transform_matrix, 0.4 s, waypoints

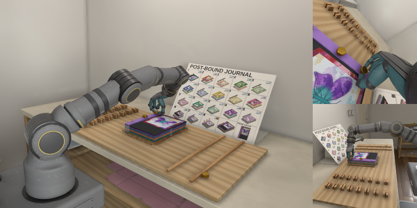R 600 62 889, 0 0 -100, 9 100 0, 14, tips 14 21 91, 14 58 92, 5 37 62. Base. Camera -265 -634 1254, 75 60 -28, 64 -77 5
matrix: -0.996 0.090 0.000 0.600 0.090 0.996 0.001 0.062 0.000 0.001 -1.000 0.889; gripper: 0.014; thumb: 0.014 0.021 0.091; index: 0.014 0.058 0.092; middle: 0.005 0.037 0.062
base: 0.000 0.000 0.000

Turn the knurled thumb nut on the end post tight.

matrix: -0.991 0.133 -0.001 0.600 0.133 0.991 0.001 0.062 0.001 0.001 -1.000 0.889; gripper: 0.006; thumb: 0.014 0.026 0.091; index: 0.014 0.053 0.092; middle: 0.005 0.037 0.061
